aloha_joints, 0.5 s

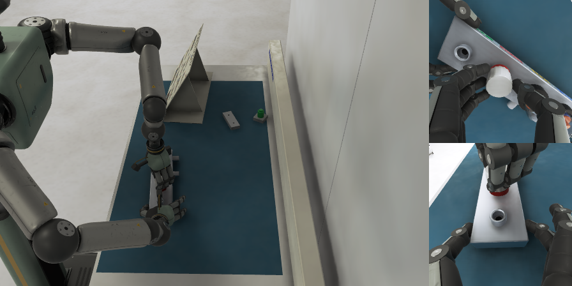R joints 60 44 -103 86 -21 33 125, 465 -58 933, -10 86 -50, 99 12 0, 73, tips 0 -48 145, 23 78 145, 0 42 146, -23 78 145. L joints 84 14 -107 97 -73 -8 120, 454 29 975, -1 1 -100, -60 80 1, 36, tips 0 26 145, 23 -24 146, 0 -28 147, -23 -23 146. Torso joints 907. Base. Camera 687 -1052 2095, -3 75 -66, 100 2 -1
[1.465, 0.246, -1.871, 1.701, -1.269, -0.142, 2.093, 0.29, 0.000, 0.026, 0.145, 0.023, -0.024, 0.146, 0.000, -0.028, 0.147, -0.023, -0.023, 0.146, 1.044, 0.774, -1.796, 1.495, -0.371, 0.577, 2.188, 0.58, 0.000, -0.048, 0.145, 0.023, 0.078, 0.145, 0.000, 0.042, 0.146, -0.023, 0.078, 0.145, 0.907, 0.000, 0.000, 0.000]

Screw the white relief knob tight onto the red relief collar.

[1.523, 0.229, -1.957, 1.716, -1.189, -0.106, 1.492, 0.15, 0.000, 0.001, 0.135, 0.023, -0.010, 0.142, 0.000, -0.006, 0.141, -0.023, -0.010, 0.143, 1.041, 0.771, -1.798, 1.487, -0.369, 0.580, 2.184, 0.46, 0.000, -0.013, 0.138, 0.023, 0.077, 0.145, 0.000, -0.011, 0.127, -0.023, 0.077, 0.145, 0.910, 0.000, 0.000, 0.000]
